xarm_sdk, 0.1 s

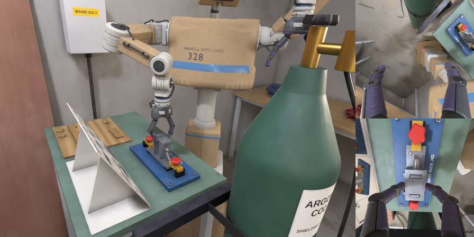R 328 -158 127, 0 0 -100, -71 70 0, 41, tips 0 -28 146, 0 29 147. L 295 286 454, 0 0 -100, 0 -100 0, 126, tips 0 75 146, 0 -74 147. Base. Camera 1123 41 560, -91 -15 -39, -18 98 4
right.set_servo_cartesian([328.5, -157.8, 127.3, 179.9, 0.0, -134.5])
right.set_gripper_position(276)
right.move_thumb(0.0, -28.3, 145.7)
right.move_index(0.0, 29.3, 146.5)
left.set_servo_cartesian([295.0, 286.1, 454.3, 179.9, 0.1, 0.1])
left.set_gripper_position(850)
left.move_thumb(0.0, 74.5, 146.0)
left.move_index(0.0, -74.0, 146.6)
base.move(0.0, 0.0, 0.0)

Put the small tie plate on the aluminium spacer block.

right.set_servo_cartesian([328.7, -157.8, 131.0, 179.9, 0.0, -134.5])
right.set_gripper_position(337)
right.move_thumb(0.0, -33.7, 145.7)
right.move_index(0.0, 34.8, 146.5)
left.set_servo_cartesian([295.1, 286.1, 454.4, 180.0, 0.0, 0.1])
base.move(0.0, -0.1, 0.0)
